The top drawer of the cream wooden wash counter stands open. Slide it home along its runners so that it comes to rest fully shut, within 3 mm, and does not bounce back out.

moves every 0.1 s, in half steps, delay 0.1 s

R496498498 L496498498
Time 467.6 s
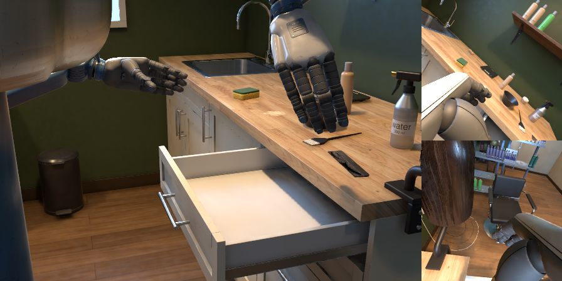C519 R557560477532593516502516401136t521485675i530648677m506649678r482650673l460647646e580430429 L465570586584528454452498412136t521515675i530352677m506351678r482350673l460353646e319576514

L493502492502500501500
L488510479508502502500
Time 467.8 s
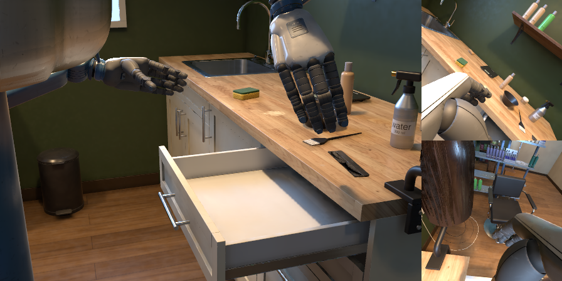C519 R557560477532593516502516401136t521485675i530648677m506649678r482650673l460647646e580430429 L465570586584528454452498412136t521515675i530352677m506351678r482350673l460353646e319576514

L481522462513506504500
L475532447519508507500
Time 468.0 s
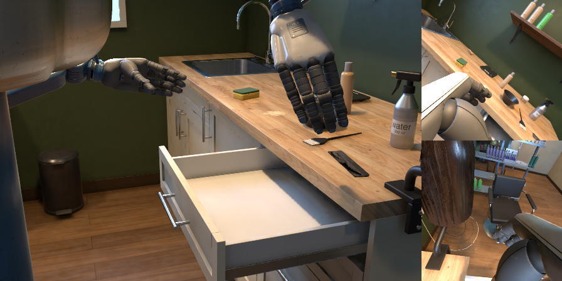C519 R557560477532593516502516401136t521485675i530648677m506649678r482650673l460647646e580430429 L464572584584530454452501412136t521515675i530352677m506351678r482350673l460353646e318576512

L466542434525508508500
L462552420530510511500
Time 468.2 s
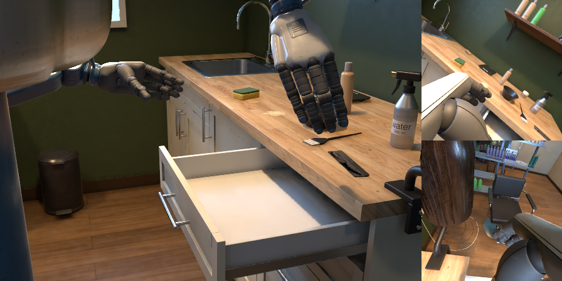C519 R557560477532593516502516401136t521485675i530648677m506649678r482650673l460647646e580430429 L461576578581536454449506414136t521515675i530352677m506351678r482350673l460353646e314575510

L462560411534512513500
L463562410534512513500e446478455
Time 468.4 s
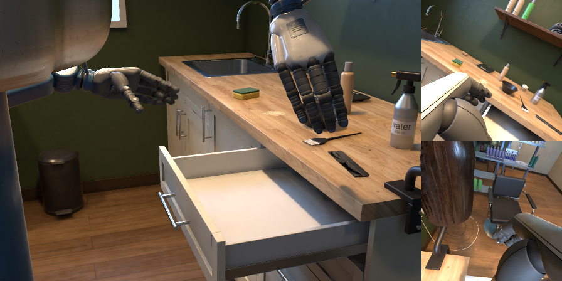C519 R557560477532593516502516401136t521485675i530648677m506649678r482650673l460647646e580430429 L457582570578545457446513417136t521515675i530352677m506351678r482350673l460353646e308573505

L464564411532514512500e449476454
L463568412532514512500e452476458
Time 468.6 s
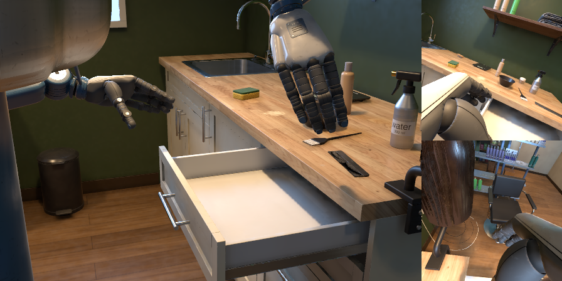C519 R557560477532593516502516401136t521485675i530648677m506649678r482650673l460647646e580431429 L454589561574553460443521421136t521515675i530352677m506351678r482350673l460353646e302571500

L465568413534514513500e454474463
L466570411534512513500
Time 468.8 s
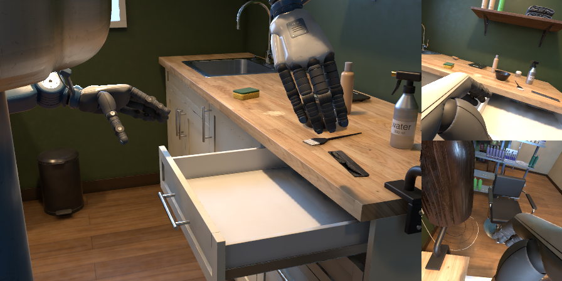C519 R557560477532593516502516401136t521485675i530648677m506649678r482650673l460647646e580430429 L450596553570561463438527426136t521515675i530352677m506351678r482350673l460353646e297568495

L468570412532512512500
L468572412532512512500
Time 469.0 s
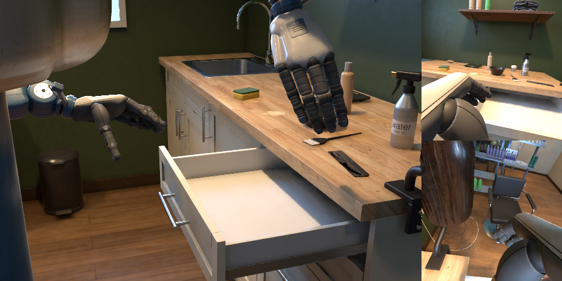C519 R557560477532593516502516401136t521485675i530648677m506649678r482650673l460647646e580430429 L447604545566568469434533432136t521515675i530352677m506351678r482350673l460353646e293565491

L470574413534514513500
L472574412533514514500
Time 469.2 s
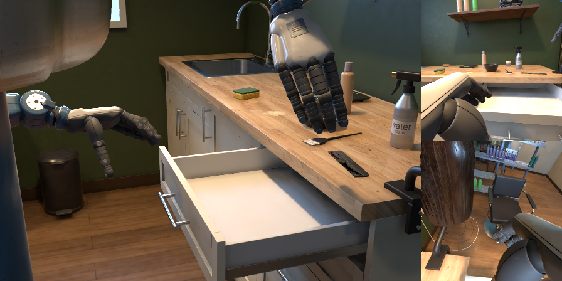C519 R557560477532593516502516401136t521485675i530648677m506649678r482650673l460647646e580430429 L444611536562574475430538439136t521515675i530352677m506351678r482350673l460353646e289562487

L474576413531512513500
L477576412532512512500
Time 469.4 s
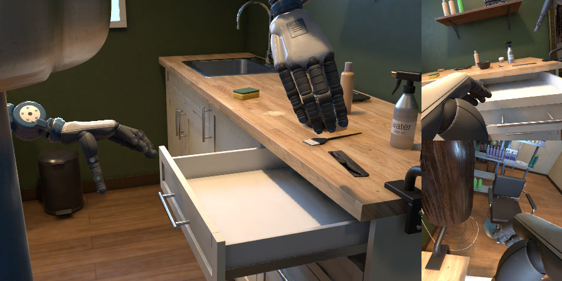C519 R557560477532593516502516401136t521485675i530648677m506649678r482650673l460647646e580430429 L441620528557580481426541447136t521515675i530352677m506351678r482350673l460353646e286560483

L479580413534512513500
L480580414534512513500
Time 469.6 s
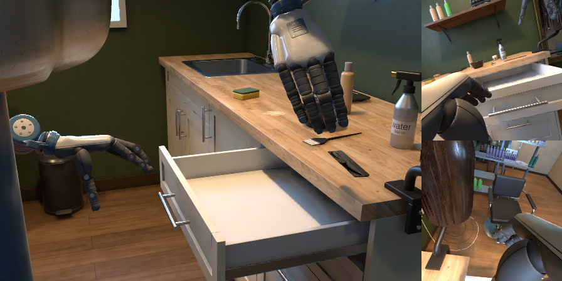C519 R557560477532593516502516401136t521485675i530648677m506649678r482650673l460647646e580430429 L439628520553584489422544455136t521515675i530352677m506351678r482350673l460353646e284558479

L486576421530510513500
L490568430526510511500
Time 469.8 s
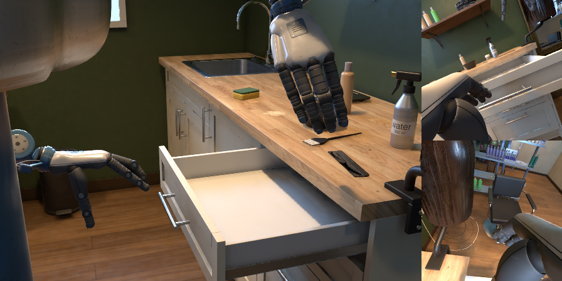C519 R557560477532593516502516401136t521485675i530648677m506649678r482650673l460647646e580430429 L437636512549587497418545464136t521515675i530352677m506351678r482350673l460353646e285558474

L498558445522508509500
L505548460519508507500
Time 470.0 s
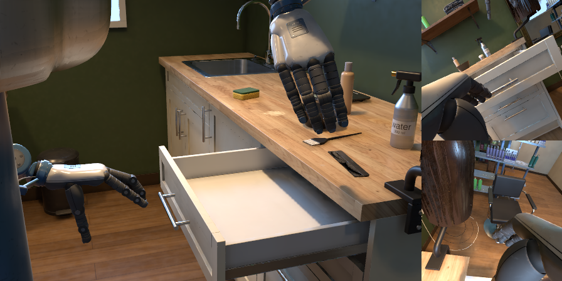C519 R557560477532593516502516401136t521485675i530648677m506649678r482650673l460647646e580430429 L436643505546589504416545470136t521515675i530352677m506351678r482350673l460353646e286558469

L511534474513506506500
L513522487509504504500
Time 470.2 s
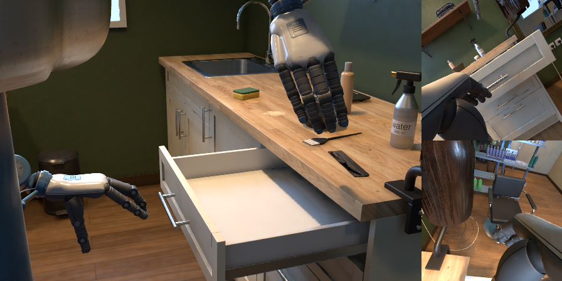C519 R557560477532593516502516401136t521485675i530648677m506649678r482650673l460647646e580430429 L437648502544589509414545475136t521515675i530352677m506351678r482350673l460353646e288558466

L512510495505502503500
hold
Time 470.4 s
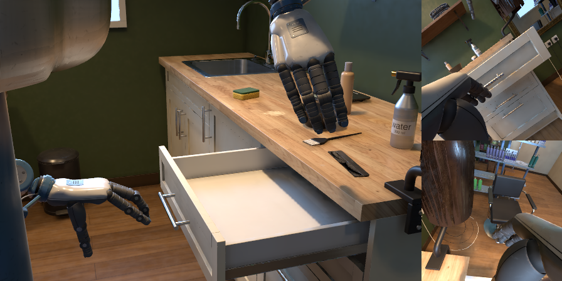C519 R557560477532593516502516401136t521485675i530648677m506649678r482650673l460647646e580430429 L439650501543590511413544477136t521515675i530352677m506351678r482350673l460353646e291560464

hold
hold
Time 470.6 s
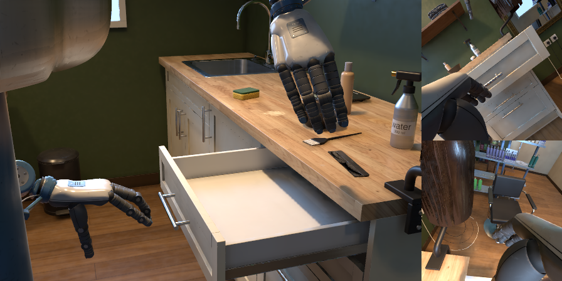C519 R557560477532593516502516401136t521485675i530648677m506649678r482650673l460647646e580430429 L439650501543590511413544478136t521515675i530352677m506351678r482350673l460353646e292560463

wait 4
L497498501
hold
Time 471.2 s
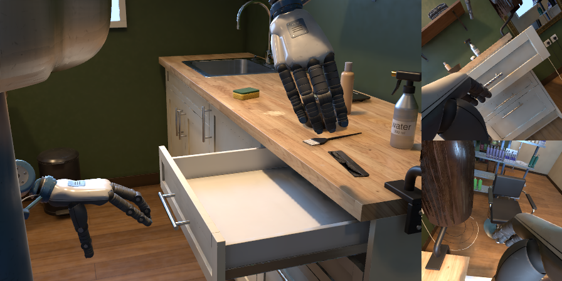C519 R557560477532593516502516401136t521485675i530648677m506649678r482650673l460647646e580430429 L439650501543590511413544477136t521515675i530352677m506351678r482350673l460353646e292560463

hold
L496498498
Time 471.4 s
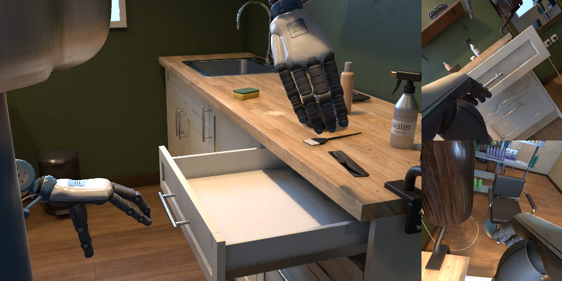C519 R557560477532593516502516401136t521485675i530648677m506649678r482650673l460647646e580430429 L439650501543590511413544477136t521515675i530352677m506351678r482350673l460353646e292560463

hold
L500498500
L510500503
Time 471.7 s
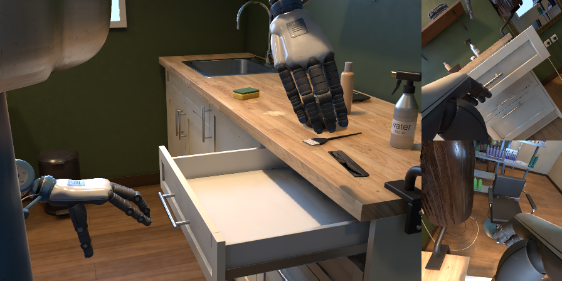C519 R557560477532593516502516401136t521485675i530648677m506649678r482650673l460647646e580430429 L439650501543590511413544477136t521515675i530352677m506351678r482350673l460353646e292560463

L518502504
L528502507
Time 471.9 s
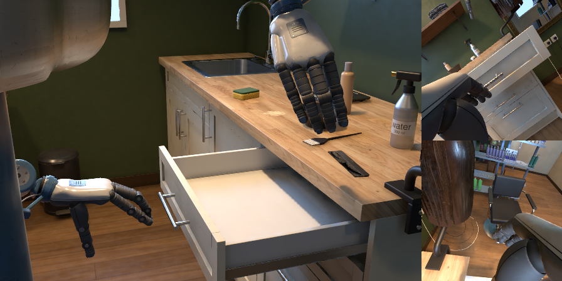C519 R557560477532593516502516401136t521485675i530648677m506649678r482650673l460647646e580430429 L440650502543590511413544477136t521515675i530352677m506351678r482350673l460353646e292560463

L531500509
L537500512
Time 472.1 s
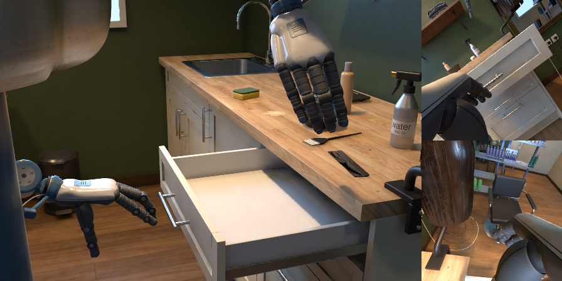C519 R557560477532593516502516401136t521485675i530648677m506649678r482650673l460647646e580430429 L443650502543590511413544478136t521515675i530351677m506351678r482350673l460353646e295562463

L540500513
L550500516
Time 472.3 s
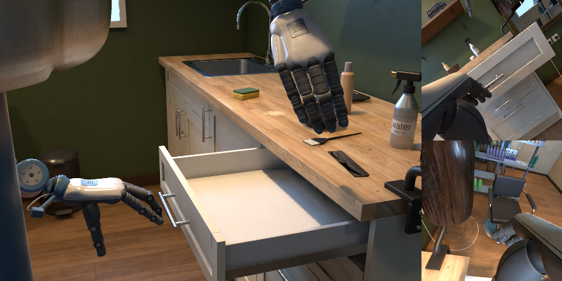C519 R557560477532593516502516401136t521485675i530648677m506649678r482650673l460647646e580430429 L447651504543590511413544478136t521515675i530351677m506351678r482350673l460353646e298564462

L562498520e564528483
L580500527e583536486
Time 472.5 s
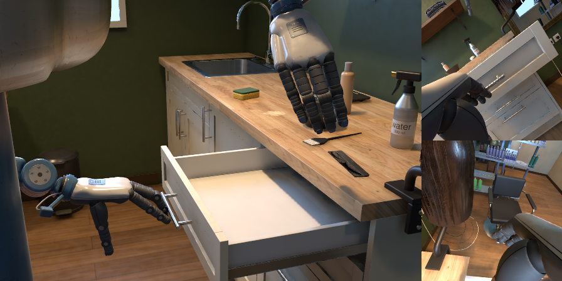C519 R556560477532593516502516401136t521485675i530648677m506649678r482650673l460647646e580430429 L452651505543590511413544477136t521515675i530352677m506355678r482350673l460353646e302566462

R500498500 L593500529501500498500m500494499e592538495
L605500532e600540505
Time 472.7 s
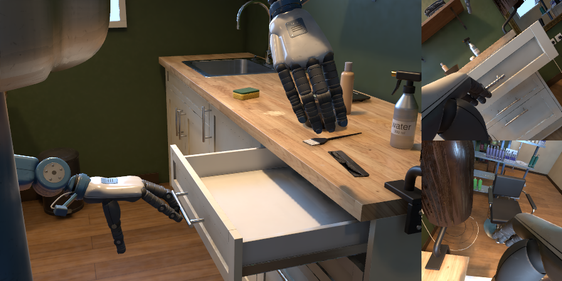C519 R556560477532593516502516401136t521485675i530648677m506649678r482650673l460647646e580430429 L460651508544589511414545478136t521515675i530352677m506355678r482350673l460353646e309569461

L610500535501498498500m499493499e608538512
L615500538501500498500e613536516
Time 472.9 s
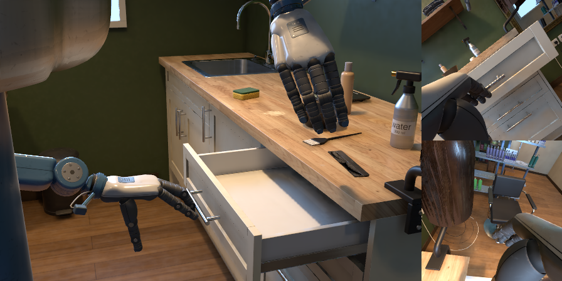C519 R557560477532593516502516401136t521485675i530648677m506649678r482650673l460647646e580430429 L471651511545589512414546478136t521516675i530352677m506354678r482350673l460353646e318573462

L614500537501500498500m499493499e613530521
L614498537501500498500e613526525
